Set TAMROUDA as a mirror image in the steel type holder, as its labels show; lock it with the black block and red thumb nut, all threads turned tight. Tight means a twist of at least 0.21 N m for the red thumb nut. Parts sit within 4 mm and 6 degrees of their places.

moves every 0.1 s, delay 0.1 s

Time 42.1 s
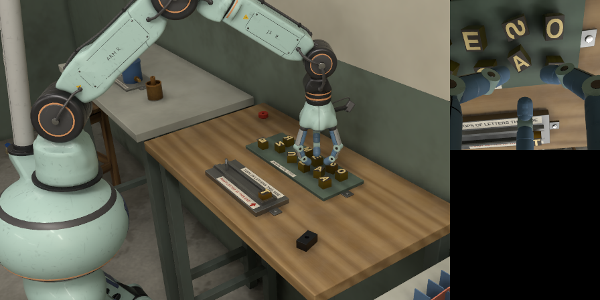C529 R546672545500600499487499401036t500474646i523513646m478513646e471568545

R501505500
R500502500
hold
hold
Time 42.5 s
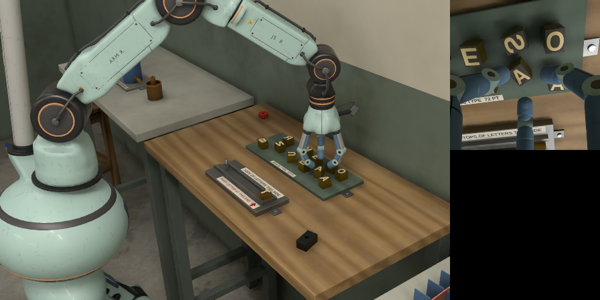C529 R547674545500600500486500401036t500474646i523513646m478513646e471569545

hold
R499501500
R499503501
R500507501
R500510501
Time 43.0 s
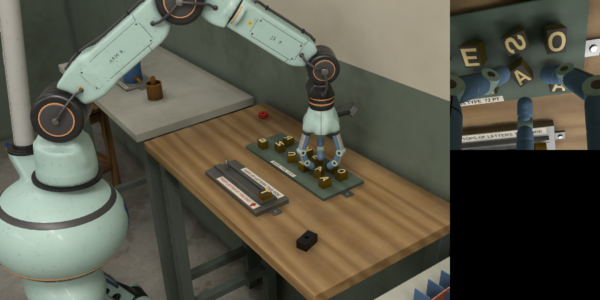C529 R547676545500600500486500401036t500474646i523513646m478513646e472569545

R500511500
R499510500
R500508500
R500505500
